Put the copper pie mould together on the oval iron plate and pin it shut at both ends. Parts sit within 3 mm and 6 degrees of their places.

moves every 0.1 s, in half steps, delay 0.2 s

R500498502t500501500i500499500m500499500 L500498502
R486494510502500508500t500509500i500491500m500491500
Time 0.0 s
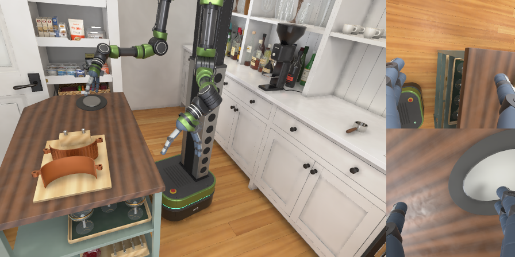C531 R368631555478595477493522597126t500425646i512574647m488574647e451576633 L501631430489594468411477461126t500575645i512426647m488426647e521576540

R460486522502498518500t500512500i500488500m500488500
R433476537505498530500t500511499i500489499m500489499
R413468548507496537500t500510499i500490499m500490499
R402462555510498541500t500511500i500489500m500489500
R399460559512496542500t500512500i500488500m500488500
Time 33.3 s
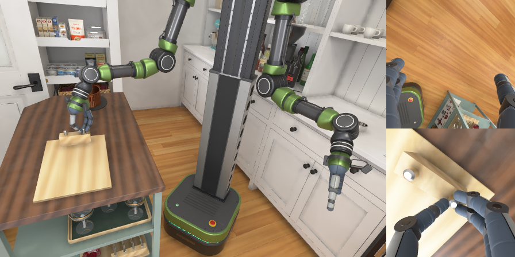C531 R392638466499600500544500590006t500490646i512512647m488513647e469572533 L627631384505594467439477424126t500575645i512426647m488426647e593576491

Rt500508496m500493497
Rt500509496i500494496m500493497
hold
hold
R500486502
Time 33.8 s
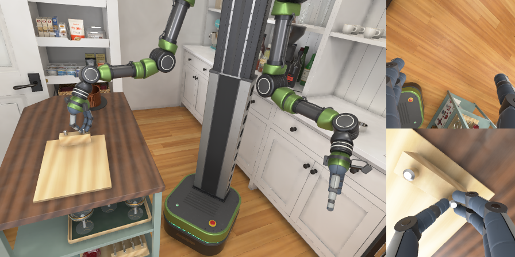C531 R392638466499600500544500590004t500490646i512511646m488511647e469572533 L626631384505594467439477424126t500575645i512426647m488426647e593576491

R500472502
R500452502
R502438501
R500426502
R500422502
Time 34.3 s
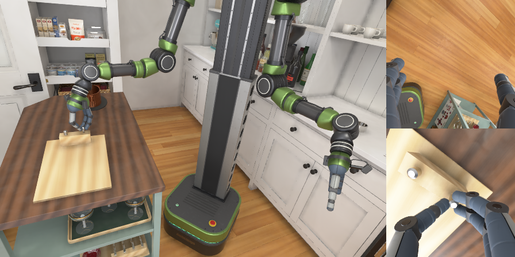C531 R392633466499600500544501590004t500491646i512511646m488512647e470572533 L626631384505594467439477424126t500575645i512426647m488426647e593576491

R500430502
R500446502
R500468502
R500484502
hold
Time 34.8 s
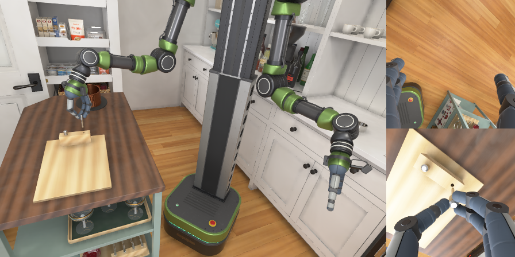C531 R392619466499600500544501590004t500491646i512511646m488512647e469572533 L627631384505594467439477424126t500575645i512426647m488426647e593576491

hold
hold
R493496532500500498500
R485492565
R474492599
R470492614
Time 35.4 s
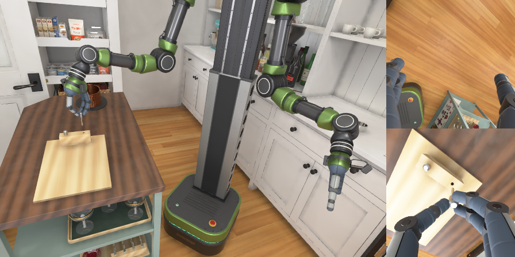C531 R391617468500600500544500590004t500491646i512511646m488512647e469572535 L627631384505594467439477424126t500575645i512426647m488426647e593576491

R469496621500500498500
R468496623
R468498623500500498500
R468498623
R470500622500500498500
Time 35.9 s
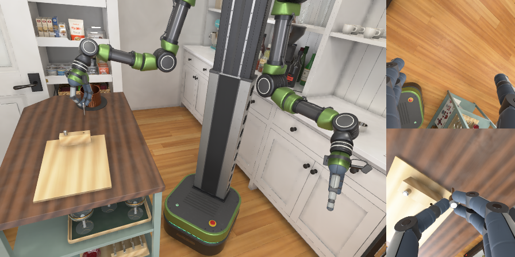C531 R384616492501600499544500590004t500491646i512511646m488512647e471573542 L626631384505594467439476425126t500575645i512426647m488426647e593576491

R468500623
R468502623500500498500
R468502623
R468504623501500498500
R468504623
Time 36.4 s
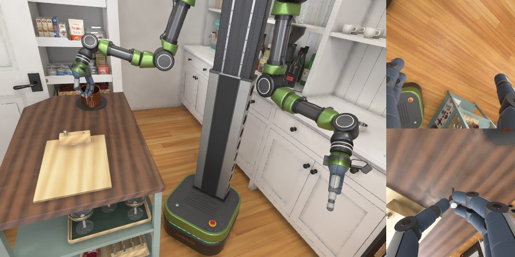C531 R377617518502600498544501590004t500491646i512511646m488512647e468573548 L626631384505594467439477425126t500575645i512426647m488426647e593576491

R469504621500500498500
R472506614500500498500
R476506598
R481506576
R489504548
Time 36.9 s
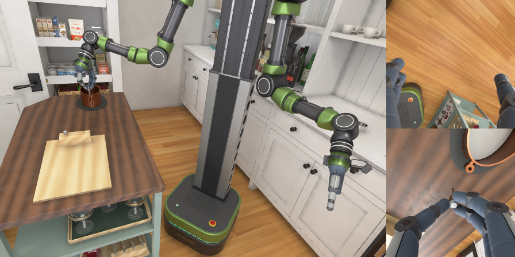C531 R370618544504600498544500590004t500491646i512511646m488512647e461571554 L626631384505594467439477425126t500575645i512426647m488426647e593576491

hold
hold
hold
hold
hold
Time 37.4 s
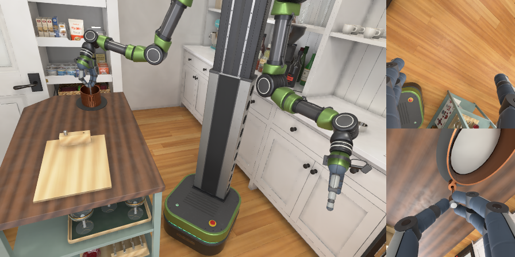C531 R368619552504600498544500590004t500491646i512511646m488512647e459570556 L626631384505594467439477425126t500575645i512426647m488426647e593576491

R502502501
R500506502
R500510500
R500514500
R502518500
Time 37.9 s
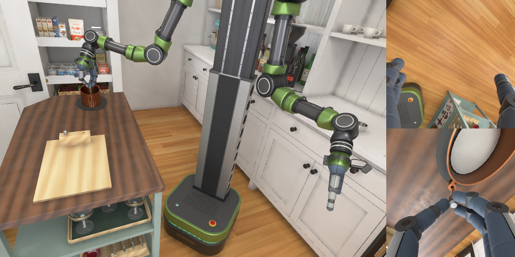C531 R368620552504600498544500590004t500491646i512511646m488512647e459570556 L626630384505594467439477425126t500575645i512426647m488426647e593576491

R502522501
R502526501
R502530501
R502532501
R502532501
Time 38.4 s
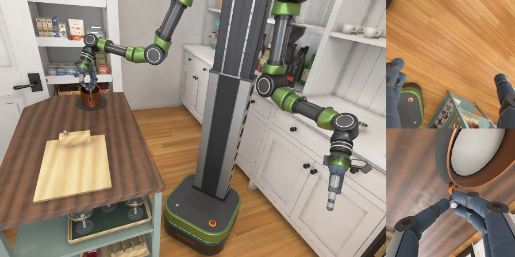C531 R368625552504600498544500590004t500491646i512511646m488512647e459570556 L626631384505594467439477425126t500575645i512426647m488426647e593576491

R502528501
R502522501
R502514501
R502508501
hold
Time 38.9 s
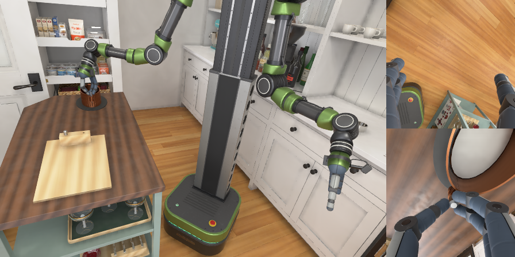C531 R368631552504600498544500590004t500491646i512511646m488512647e459570556 L626631384505594467439477425126t500575645i512426647m488426647e593576491

hold
hold
Rt500501500i500500501m500499500
R500496500t500501500m500499500
Rt500499500i500500499m500501500
R500490498t500498499i500501499m500502499
